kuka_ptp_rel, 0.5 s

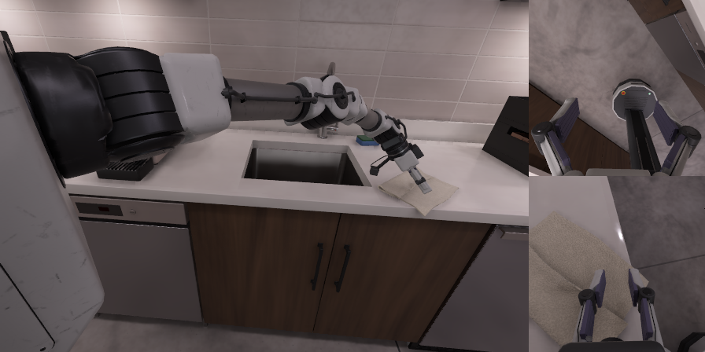R joints 60 84 26 -17 -46 75, -70 -990 59, -61 -34 -72, -56 83 9, 32. L joints 132 0 58 0 -74 0, 680 247 329, 0 0 -100, 0 -100 0, 96. Torso joints 731. Camera -233 -177 448, 64 -58 -50, -66 -75 4

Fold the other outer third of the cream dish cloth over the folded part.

R: PTP_REL {A1 -30.61, A2 -1.77, A3 0.90, A4 58.48, A5 9.88, A6 -41.85}
L: PTP_REL {A1 0.00, A2 0.01, A3 -0.10, A4 0.00, A5 -0.10, A6 -0.01}
